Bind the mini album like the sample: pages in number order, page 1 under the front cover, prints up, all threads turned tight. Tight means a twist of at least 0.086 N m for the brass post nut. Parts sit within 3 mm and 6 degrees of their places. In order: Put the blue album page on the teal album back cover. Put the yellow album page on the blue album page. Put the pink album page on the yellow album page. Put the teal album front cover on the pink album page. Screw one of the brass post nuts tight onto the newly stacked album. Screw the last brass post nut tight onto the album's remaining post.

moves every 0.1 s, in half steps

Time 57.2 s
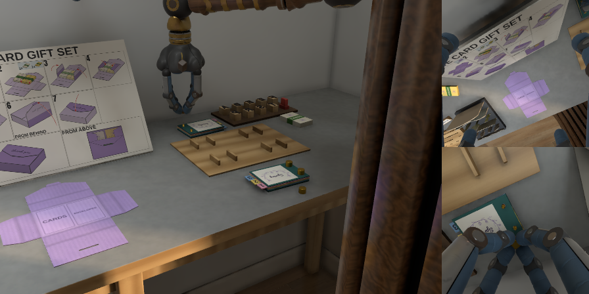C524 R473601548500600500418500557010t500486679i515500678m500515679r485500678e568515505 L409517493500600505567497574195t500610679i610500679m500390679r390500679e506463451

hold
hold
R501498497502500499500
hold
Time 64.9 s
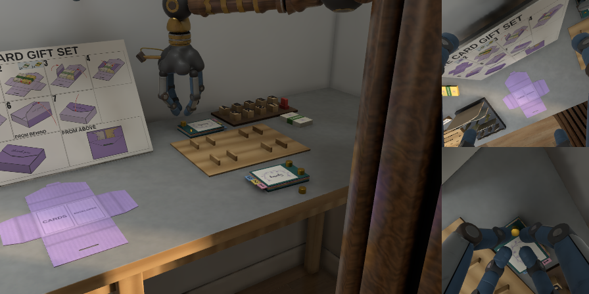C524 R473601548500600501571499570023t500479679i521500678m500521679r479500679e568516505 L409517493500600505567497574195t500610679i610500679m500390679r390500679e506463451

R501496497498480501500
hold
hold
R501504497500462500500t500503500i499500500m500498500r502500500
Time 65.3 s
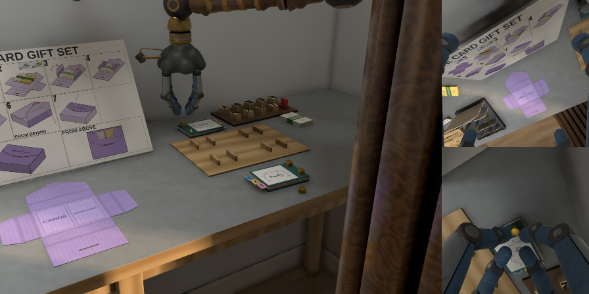C524 R473601548500600500565500576023t500479679i521500678m500521679r479500679e568515506 L409517493500600505567497574195t500610679i610500679m500390679r390500679e506463451

R501510497500420500500t500506500i496500500m500495500r505500500
R501512497500406500500
R501512497500406500500t500506500i496500500m500495500r505500500
R499510498500406500500t500506500i495500500m500495500r505500500
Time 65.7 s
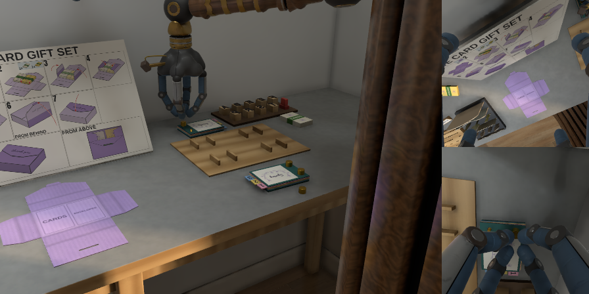C524 R473604548500600500505500600012t500485679i517500679m500517679r483500679e567515505 L409517493500600505567497574195t500610679i610500679m500390679r390500679e506463451

R501508497502406499500t500506500m500495500r505500500
R501506497502406499500t500506500i495500500m500494500r506500500
R501506497500406500500t500505499i495500500m500494499r506500499
R501508497500410500500i494500500m500493499r507499499
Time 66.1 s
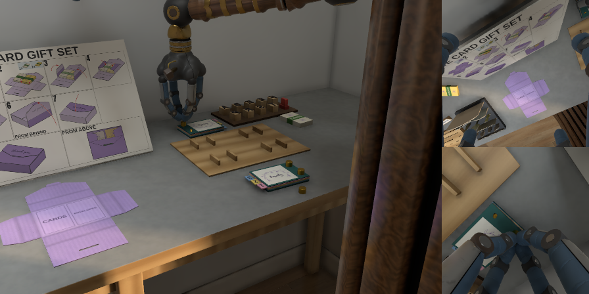C524 R473606548500600500438500579002t500490680i514500680m500512680r487501680e567514505 L409517493500600505567497574195t500610679i610500679m500390679r390500679e506463451

R501508497500444500500i493500499
R501510497500490500500t500504498i496500498m500496498r505499498
R501508497500538500500t500507497i492500495m500492495r509500495
R501508497500574500500t500510495i489500493m500489493r512500493
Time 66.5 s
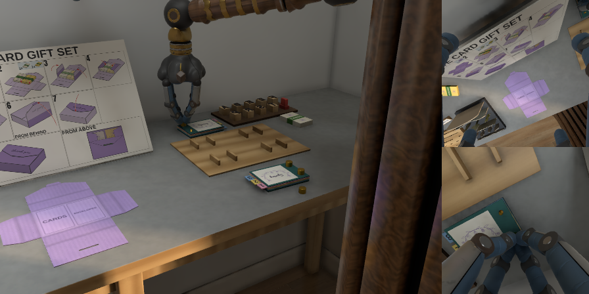C524 R473607548500600500429500570001t500490680i513500680m500511680r488500681e566514505 L410517493500600505567497574195t500610679i610500679m500390679r390500679e506463451

R500508496500592500500
R501508497500596500500e490520492
R501508497500598500500e490522492
R501508497500598500500e487542487
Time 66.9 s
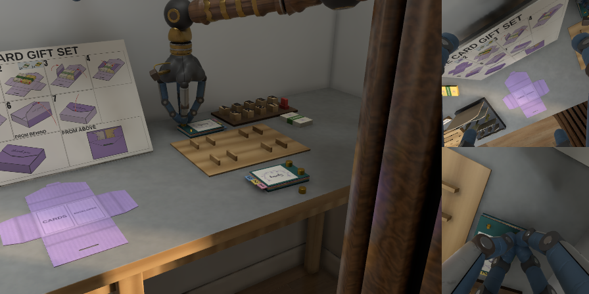C524 R473608548500600500491500600000t500491680i512500680m501511680r489501681e566516505 L410517493500600505567497574195t500610679i610500679m500390679r390500679e506464451

R501508497500596500500e490548483
R501510497500596500500i489499494m500488494r512499493e489534486
R501510497502596499500t500510495i487499493m500487493r514499492e491518489
R501508497502598499500t500510494i486499492m500486492e489516490
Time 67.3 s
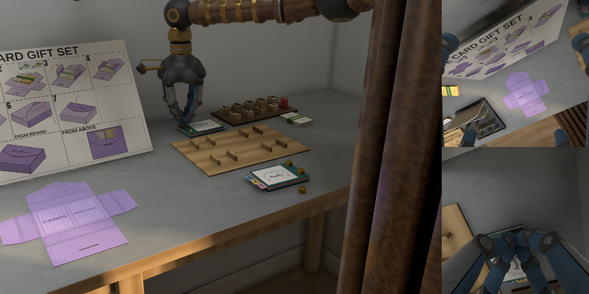C524 R473608548500600500558500581000t500492680i512501680m500511680r489501680e566522503 L410517493500600505567497574195t500610679i610500679m500390679r390500679e506463451

R501510497502598499500t500511494i485499492m500484491r516499491
R501510497502596499500t500512493i484499491m500483490r517499490
R501508497500596500500t500513493i483499490m500482490r518499489
R501510497500596500500t500513492i482499489m500481489r520499488
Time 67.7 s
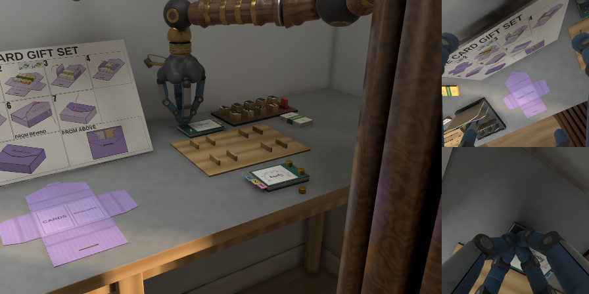C524 R473608548500600500597500523000t500492680i512501680m500510680r489501680e566525502 L409517493500600505567497574195t500610679i610500679m500390679r390500679e506463451

R501510497500596500500t500514492i480499489m500480488r521499488
R502508496502598499500t500515491i479499488m500479487r522499487
R502508496502598499500t500516491i478499487m500478486r523499486e488522488
R501510497500596500500t500516490i477500485m500477485r524499484
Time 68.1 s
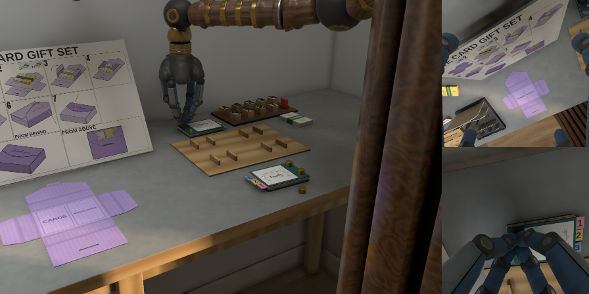C524 R473608548500600500588500453000t500492680i511501680m500510680r489501680e566527501 L409517493500600505567497574195t500610679i610500679m500390679r390500679e506463451

R501510497500596500500t500517490i476499485m500476485r525499484
R502510496500596500500t500518489i475499484m500474483r526499483
R502510496500598500500i474499483m500473482r527499482
R502510496499600498500t500519488i473499482m500472481r528499481
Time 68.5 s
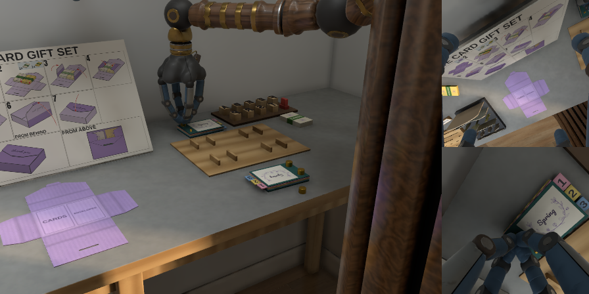C524 R473608548499600500535500406000t500493680i511501680m500510680r489501680e566530500 L409517493500600505567497574195t500610679i610500679m500390679r390500679e506463451

R502510496499600498500t500520487i472499481r529499480
R502510496502600499500i471499480m500470479r530499479
R502510496502600499500t500521486i470499479r531499478e483524484
R502510496499602498500t500522485i469499478m500468477r532499477
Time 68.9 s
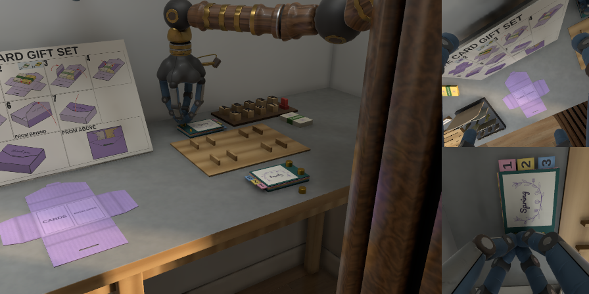C524 R473608548500600501462501407000t500493679i511501680m500510680r489501680e565534498 L409517493500600505567497574195t500610679i610500679m500390679r390500679e506463451

R502508496499602498500t500523485i468499477r533499476
R502508496500600500500t500523484i467499476m500466475r534499475
R502510496500600500500t500524483i466499475r535499474
R502508496500602500500t500525483i465499474m499465473r536498473
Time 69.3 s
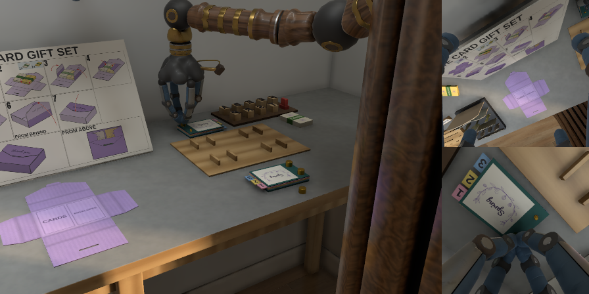C524 R473608548500600500409500458000t500493679i511501679m501510680r490502680e564537496 L409517493500600505567497574195t500610679i610500679m500390679r390500679e506463451

R502508496500602500500i464499473m499464472r537498472e480522482
R502510496500592500500t500526482i464499472m500463471r538498471e479522480
R502510496499556498500t500527481i463499471m500462470r538499470e483512484
Ri462499470m499461469r539498469
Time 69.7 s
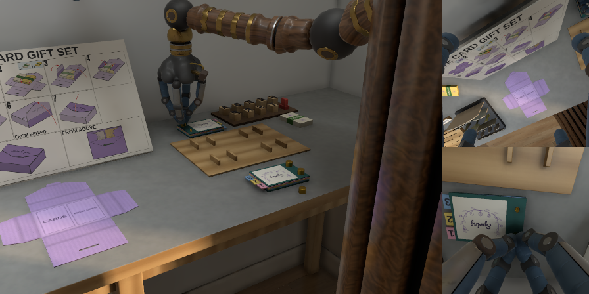C524 R473608548500600500402500518000t500493679i511501679m501510679r490502680e562541493 L409517493500600505567497574195t500610679i610500679m500390679r390500679e506463451

Rt500528480i461499469m499460468r540498468
Rt500529479i460499468m500459467r541498467
R502506496t500528479i461499468m500460467r540498467
R502500496500498500500t500517487i473499479m500472479r528498478
R502492496500488500500t500496498i495499493m500495493r506499493
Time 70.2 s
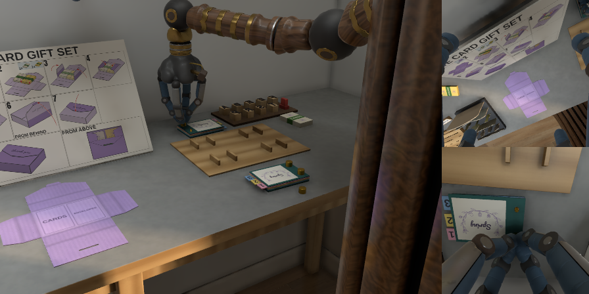C524 R473608548500600500401500516000t500492679i511500679m500509679r489501679e562541493 L409518493500600505567497574195t500610679i610500679m500390679r390500679e506463451

R502490496500452500500t500488500i509499499m500510499r490499499
R501488497500416500500t500487501i510500501m500512501r490500500
R501490497500402500500t500490501
R501492497500400500500t500496500
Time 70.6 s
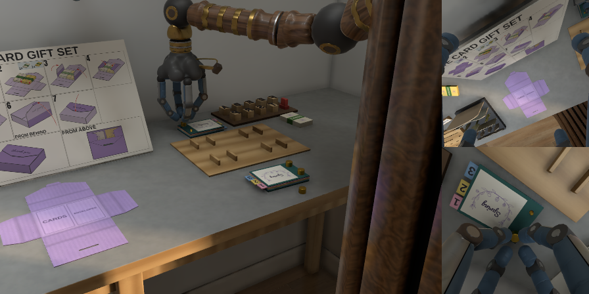C524 R473606548500600500410500456022t500479679i520500679m500520679r480500679e564538495 L409517493500600505567497574195t500610679i610500679m500390679r390500679e506463451

R501494497500402500500
R501494497500404500500
R501492497500404500500
R501492497500404500500
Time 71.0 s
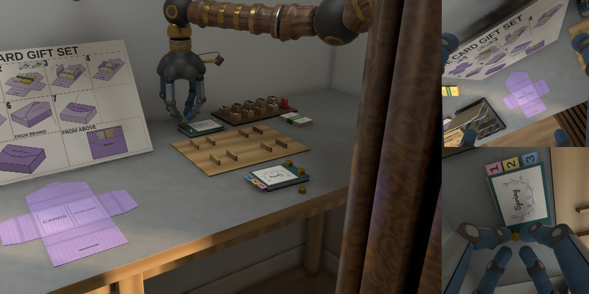C524 R473605548500600500463500407023t500479679i521500679m500521679r479500679e565534498 L409517493500600505567497574195t500610679i610500679m500390679r390500679e506463451

R501492497500404500500
R501494497500404500500
R501494497500404500500e494488501
R501490497500404500500
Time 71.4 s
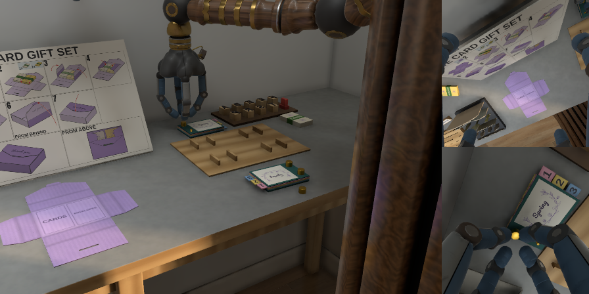C524 R473604548500600500535500406023t500479679i521500679m500521679r479500679e566530500 L409517493500600505567497574195t500610679i610500679m500390679r390500679e506463451

R501492497500404500500
R501490497500406500500
R501490497500406500500
R501490497500404500500
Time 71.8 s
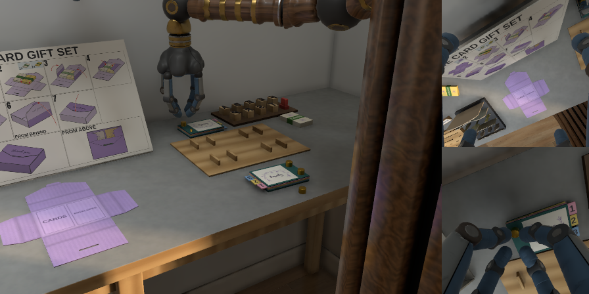C524 R473602548501600500588500453023t500479679i521500679m500521679r479500679e567526502 L409517493500600505567497574195t500610679i610500679m500390679r390500679e506463451

R500492496500404500500
R501492497500404500500
R501494497498404501500e491492501
R501496497498404501500
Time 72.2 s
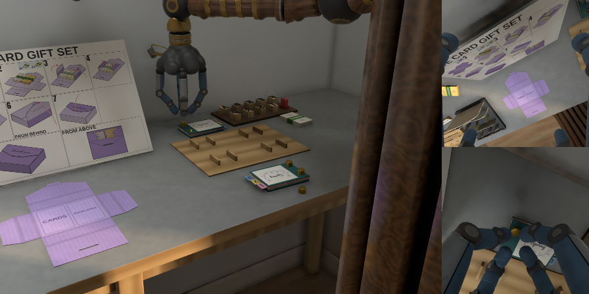C524 R473601548500600500597500524023t500479679i521500679m500521679r479500679e567523503 L409517493500600505567497574195t500610679i610500679m500390679r390500679e506463451

R501496497500404500500
R502494499500404500500
R501496497500416500500
R501498497500454500500
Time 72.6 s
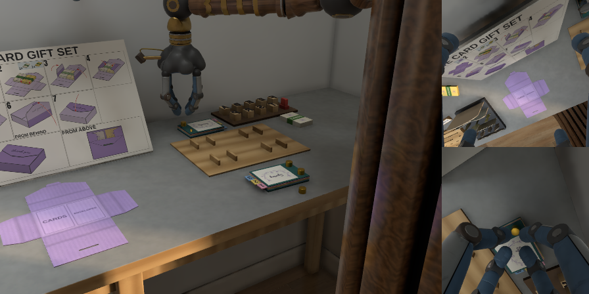C524 R473601548500600501563500578023t500479679i521500679m500521679r479500679e568520504 L409517493500600505567497574195t500610679i610500679m500390679r390500679e506463451

R501496497500486500500
hold
hold
R501504497500462500500t500503500i496500500m500495500r504500500
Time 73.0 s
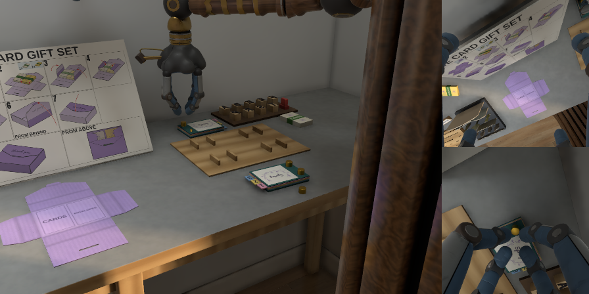C524 R473601548500600500558500581023t500479679i521500679m500521679r479500679e568520504 L409517493500600505567497574195t500610679i610500679m500390679r390500679e506463451

R501512497500422500500t500505500i494500500m500494500r505500500
R501514497500406500500m500494499r505500500e482482501
R498512497500406500500t500505500i494500499m500493499r505500500e482464504
R499508498500406500500t500505501i494500500m500494500r505500500e482472501
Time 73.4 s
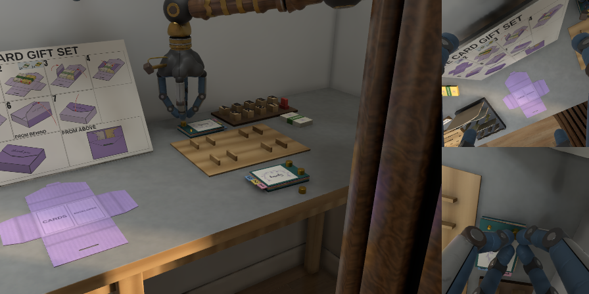C524 R473604548500600500492500600009t500485679i514500679m500514679r485500679e567515505 L409517493500600505567497574195t500610679i610500679m500390679r390500679e506463451

R501508497500406500500t500505500i494500500m500495500r506500500
R501508497500406500500t500505500i494500500m500494500r506500500
R501508497500406500500t500506499i493500499m500494499r507500499
R501508497500410500500t500507499
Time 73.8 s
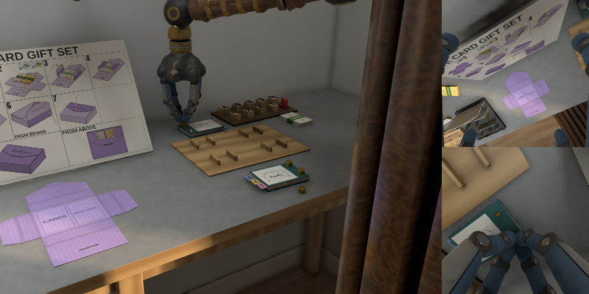C524 R473607548500600500428500570003t500489681i512500681m500511681r488500681e567513506 L409517493500600505567497574195t500610679i610500679m500390679r390500679e506463451

R501508497500444500500t500506497i491500495m500491495r509500495
R501510497500490500500t500507496i489500494m500490495r510500495
R501508497500538500500t500509495i486500493m500486493r513499493
R502508496500574500500t500518489i472500483m500473483r527499483
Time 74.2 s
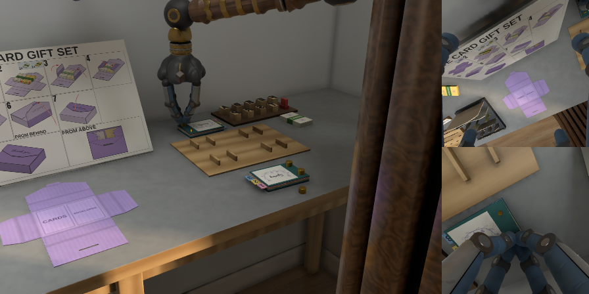C524 R473608548500600500431500572001t500490680i511500681m500510681r489500681e566514505 L410517493500600505567497574195t500610679i610500679m500390679r390500679e506463451

R502510496500592500500t500528480i458500468m500459468r541500468e491532489
R502510496500596500500t500532476i454500461m500454461r546500462e490542487
R502510496499596498500t500531477m500455462e487530487
R502510496499596498500r544500463e487520489
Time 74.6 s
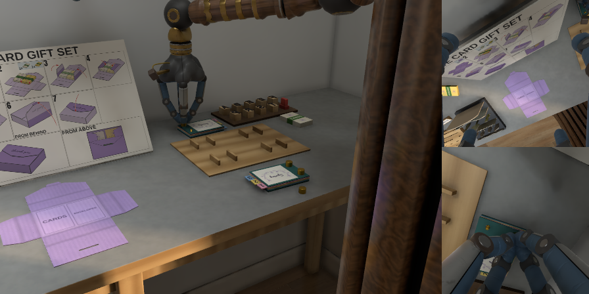C524 R473608548500600500494500600000t500491679i510500681m501509680r491500680e566519504 L410517493500600505567497574195t500610679i610500679m500390679r390500679e506463451

R502510496500596500500
R502510496500596500500
R502510496500596500500i454500462
R502510496500596500500
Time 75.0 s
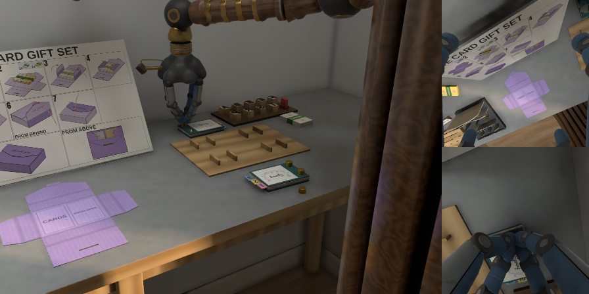C524 R473608548500600500561500579000t500491679i510499681m501509680r491500680e567520504 L410517493500600505567497574195t500610679i610500679m500390679r390500679e506464451

R502510496500596500500
R502510496500596500500t500527481i459501468m499460469r539500469
R501510497500596500500t500521486i467501477m498468477r531500477
R501510497499596498500t500515490i476502484m498477484r523499485e484520486
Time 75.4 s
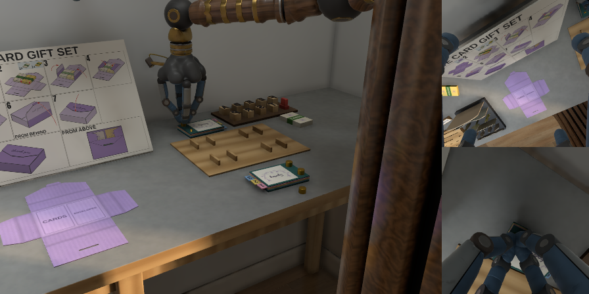C524 R473608548500600500598500520000t500491679i510500681m500509680r490500680e567522503 L410517493500600505567497574195t500610679i610500679m500390679r390500679e506464451

R501510497500598500500t500508494i486502491m499486491r514499491e486524488
R500510496500598500500t500503497i493502496m499494496r506498496
R500510496500596500500i493501496
R500510496502596499500i493501496m500494496r506498497
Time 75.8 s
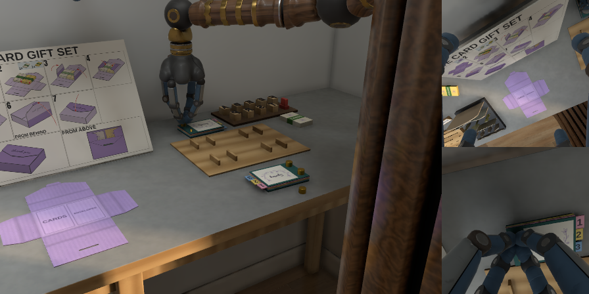C524 R473608548500600500587500450002t500489679i511500681m500511680r489500679e566525502 L410517493500600505567497574195t500610679i610500679m500390679r390500679e506464451

R500510496502596499500r506497497
R500510496500596500500t500504498
R501510497500596500500t500509495i485500492m500486492r513498493
R501508497502596499500t500520488i469500479m499470480r528498481
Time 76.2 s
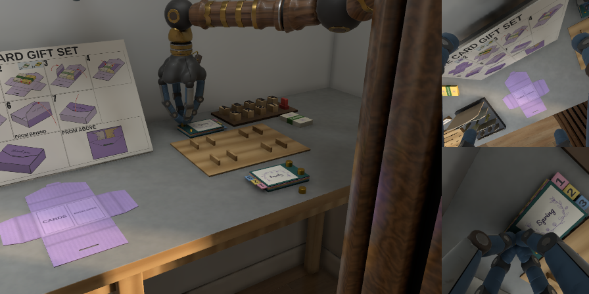C524 R473608548500600500533500406002t500490679i511500680m501511680r490501679e566527501 L409517493500600505567497574195t500610679i610500679m500390679r390500679e506464451

R501508497502598499500t500530479i456500464m499457465r542498466e486520488
R501508497500600500500t500530479i455500463m499455464r543498465e484522486
R501508497500600500500i455500463e486518488
R501510497502600499500t500529479r543499464e484516489
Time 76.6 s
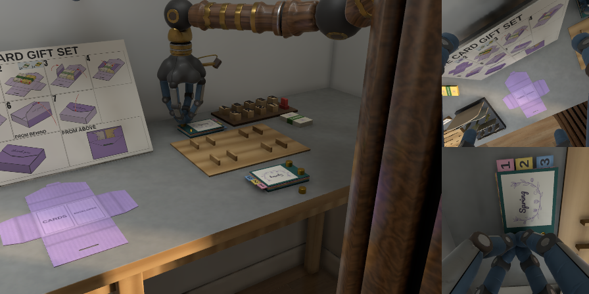C524 R473608548500600500461500408000t500491678i510500680m501509679r491500679e566531499 L409517493500600505567497574195t500610679i610500679m500390679r390500679e506463451

R502510499502600499500e484516489
R502510499500600500500m499456464e486516488
R503510498500602500500t500530479i454500463r544500464e486518488
R503510498500602500500t500529478i455500463m499457464r543500464e482526483
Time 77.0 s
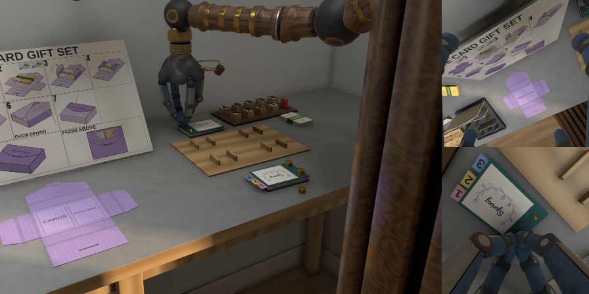C524 R473608548499600500409500459000t500491679i510500680m501509680r491501679e565534498 L409517493500600505567497574195t500610679i610500679m500390679r390500679e506463451

R503510498499600498500t500524483i462501471m498463472r537499472e481524481
R502510496499600498500t500519487i470500478m498471479r529499479e481518484
R502510496502586499500t500512492i478499486m497480487r520498487
R502510496502548499500t500506495i488499492m497489493r511498493
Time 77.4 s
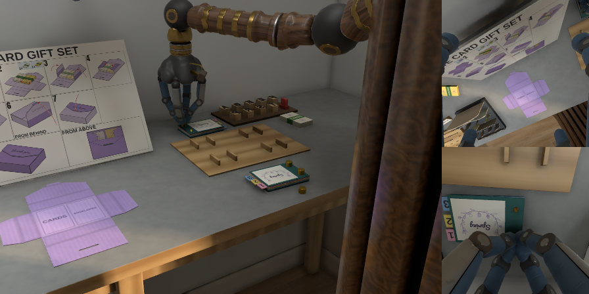C524 R473608548499600501403499523000t500490679i510499680m501509680r490500680e564539495 L409517493500600505567497574195t500610679i610500679m500390679r390500679e506464451

Rt500503498i494499496m497495497r505498497
Rt500512493i481499488m498483489r517498489
Rt500523485i465500475m498467475r533499476
R503506498t500524485i465500474m498466475
R505498497499500498500t500512491i479500485m499481486r519499486
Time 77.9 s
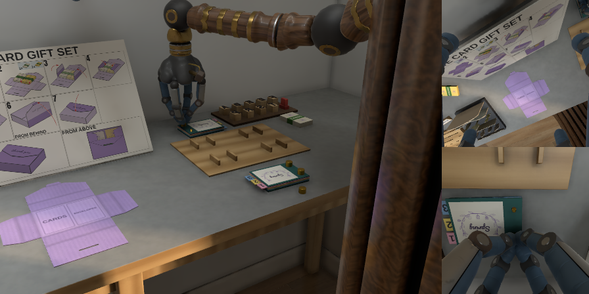C524 R473608548500600501403500525000t500491678i510499680m501509679r490500679e563539495 L409517493500600505567497574195t500610679i610500679m500390679r390500679e506464451

R503492498499482498500t500495498i501500495m499502496r498499496
R502490496500444500500t500488500i511500499m499513500r488499500
R501488497500414500500i511501500r489500501
R501490497500404500500i508501502
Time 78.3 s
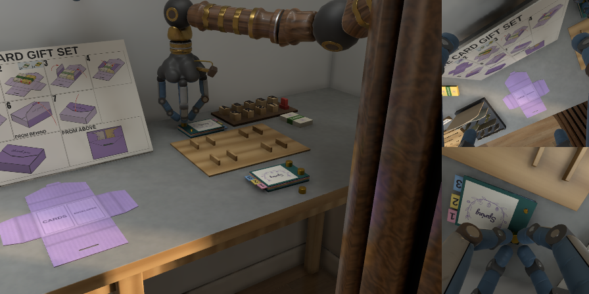C524 R473607548500600500402500478020t500480678i520499678m500519678r480499678e565537496 L410517493500600505567497574195t500610679i610500679m500390679r390500679e506463451

R501490497500402500500t500498501i503501501m500503501r497501501
R500494496500402500500m500501500
R501494497500402500500
R502492499500402500500
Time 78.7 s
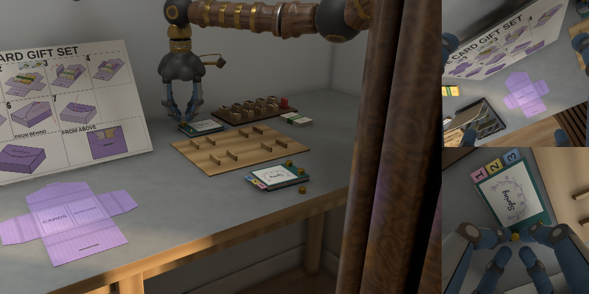C524 R473605548500600500443500418023t500479679i521500679m500521679r479500679e566532499 L409517493500600505567497574195t500610679i610500679m500390679r390500679e506463451

R501492497500402500500
R500492496500402500500
R501492497500402500500
R501492497500402500500
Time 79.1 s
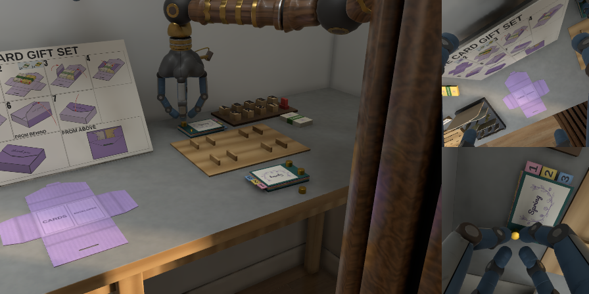C524 R473604548500600500515500401023t500479679i521500679m500521679r479500679e567528501 L409517493500600505567497574195t500610679i610500679m500390679r390500679e506463451

R501492497500402500500
R501492497500402500500
R501490497500402500500
R501490497500402500500
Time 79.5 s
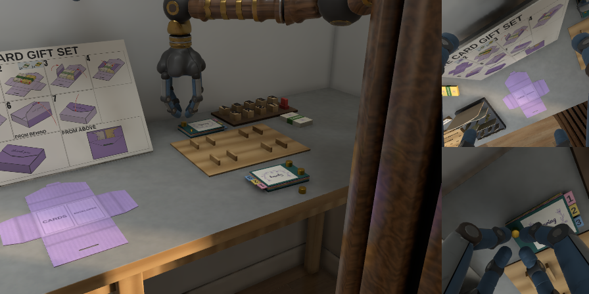C524 R473603548500600500578500438023t500479679i521500679m500521679r479500679e567524503 L409517493500600505567497574195t500610679i610500679m500390679r390500679e506463451

R501492497500402500500
R501492497500404500500
R499492498500406500500
R501494497500406500500e487496498
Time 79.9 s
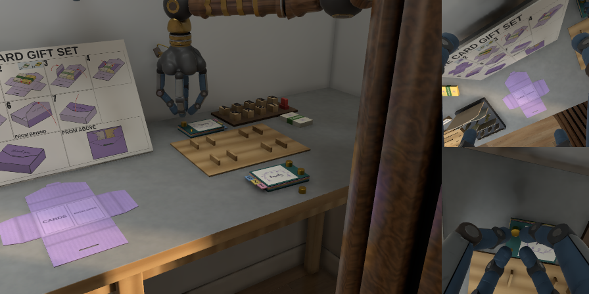C524 R473602548500600501600500506023t500479679i521500679m500521679r479500679e568520504 L409517493500600505567497574195t500610679i610500679m500390679r390500679e506463451

R501494497500406500500
R500496496500406500500e487472506
R501494497500408500500
R501494497500412500500
